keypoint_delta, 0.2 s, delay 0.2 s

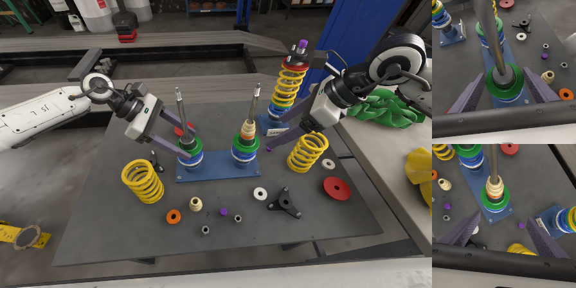R 175 362 330, -39 89 24, 51 0 86, 102. L -85 415 327, 70 71 -5, -7 0 -100, 83. Base. Head -3 52. Camera 1281, 0 79 61, 100 0 0

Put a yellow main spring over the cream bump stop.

R599510516508503487497503493 L500500500500500509499500491 B500500500
